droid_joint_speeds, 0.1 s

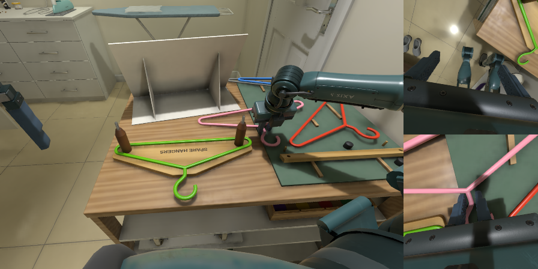R joints 95 78 -105 112 -111 73 57, 445 -418 27, 27 -17 -95, -34 -94 7, 19. L joints 122 44 -95 111 118 -98 68, 380 165 238, 0 0 -100, 0 -100 0, 110. Torso joints 258. Base. Head -24 43. Camera 105 -34 431, 67 -30 -68, -41 -91 0

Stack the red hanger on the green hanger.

[0.00, 0.00, 0.00, 0.00, 0.00, 0.00, 0.00, 0.80, 0.00, 0.00, 0.00, 0.00, 0.00, 0.00, 0.00, 0.00, 0.000, 0.000, 0.000, 0.00, 0.00, 0.00]
